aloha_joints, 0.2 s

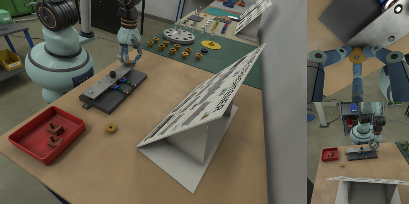R joints -7 -2 132 -2 40 168, 301 38 64, 0 0 -100, -94 -34 0, 23, tips 0 -20 146, 16 9 146, -18 9 146. Torso joints 224. Base. Camera 650 -495 423, -26 68 -68, 88 45 12
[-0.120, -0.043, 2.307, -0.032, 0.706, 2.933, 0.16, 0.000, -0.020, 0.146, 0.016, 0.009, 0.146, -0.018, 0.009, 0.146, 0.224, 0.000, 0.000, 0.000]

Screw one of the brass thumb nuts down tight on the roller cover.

[-0.121, -0.043, 2.307, -0.032, 0.707, 2.925, 0.07, 0.000, -0.021, 0.146, 0.017, 0.010, 0.146, -0.019, 0.009, 0.146, 0.224, 0.000, 0.000, 0.000]
